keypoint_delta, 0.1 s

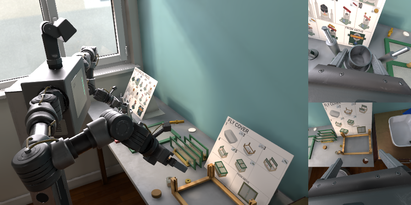R 17 619 876, 54 74 39, 58 0 -82, 110. L -267 884 1931, 71 61 34, 43 0 -90, 70. Base. Camera 1002, -3 41 91, 100 7 0

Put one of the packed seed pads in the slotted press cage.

R500500500 L480469488499500496502500498 B500500500
